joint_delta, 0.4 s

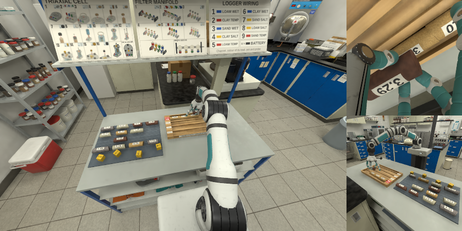R joints 15 59 54 3 57 -15, 791 -183 957, 17 0 -99, 99 -2 17, 33, tips 0 -26 146, 89 -29 145, 14 19 145, -14 20 146, -89 -29 145. Torso joints 711. Base. Camera 26 170 1664, 72 -14 -68, -18 -98 0

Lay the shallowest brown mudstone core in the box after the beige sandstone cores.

R557622284505595446485t500524487i500500500m498482492r504480490l500500500 B500500500
